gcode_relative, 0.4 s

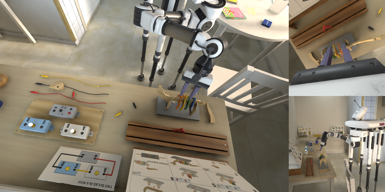R 597 -290 929, 24 -25 -94, -70 -71 1, 32. Base. Camera 774 -615 1432, -41 25 -88, 38 92 8

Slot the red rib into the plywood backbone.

G91 G1 X26.8 Y-10.3 Z-3.2 A-1.4 B-0.6 C-16.5 S31.7
